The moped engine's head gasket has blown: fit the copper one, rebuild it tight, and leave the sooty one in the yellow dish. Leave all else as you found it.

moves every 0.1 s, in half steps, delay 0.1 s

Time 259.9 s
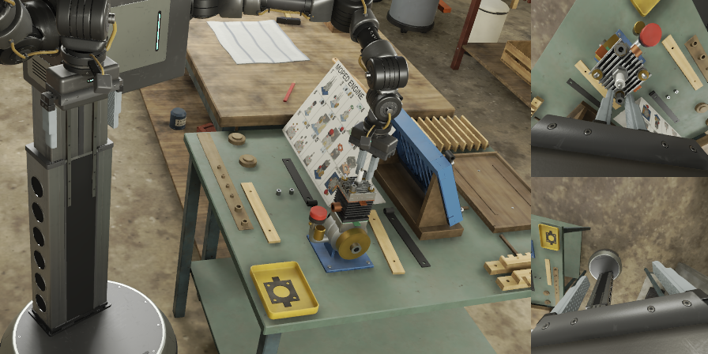C534 R449677522500600500429500430110e391610545 L604763646500600500416500554021e581672699

L500498500500374500500e499494498
L498500501500374500500
L500498500500374500500e500496500
L500500500500374500500e500498496
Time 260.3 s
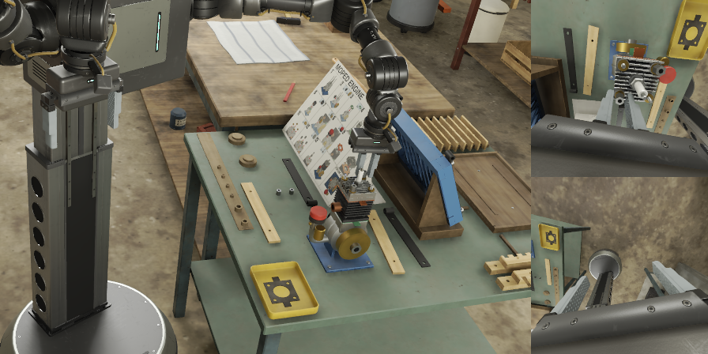C534 R449677522500600500429500430110e391610546 L604763646500600500404500470021e581672699

L500500500500374500500
L498500501500382500479
L500500500500422500500
L500500500500466500500
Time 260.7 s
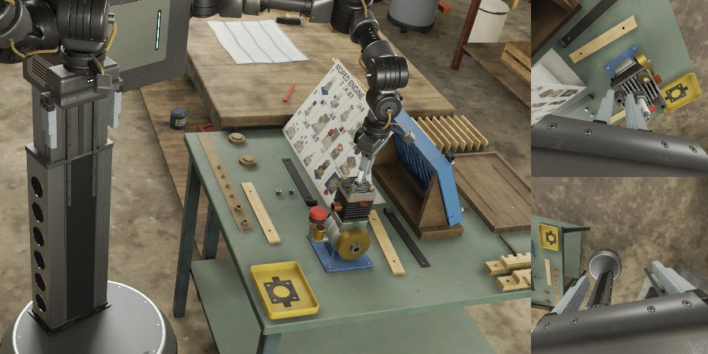C534 R449677522500600500429500430110e390609545 L604763646500600500467500406018e581674699

hold
L500500500500508500500
L500500500500550500500e499488498
L500500500500594500500
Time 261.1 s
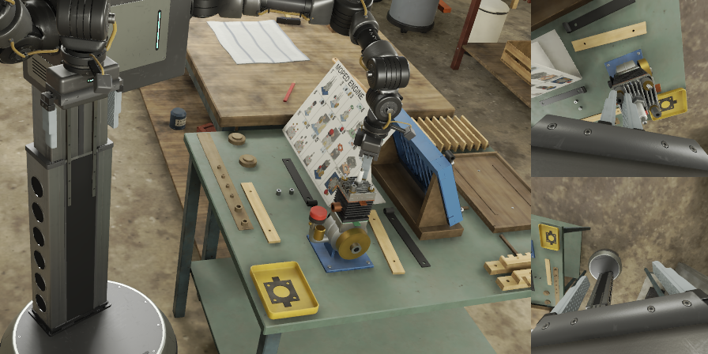C534 R449677522500600500429500430110e390609545 L604763646500600500472500404012e581674699

L500500500500620500500
L500500500500626500500e498480492
L500500500500626500500
L500500500500626500500
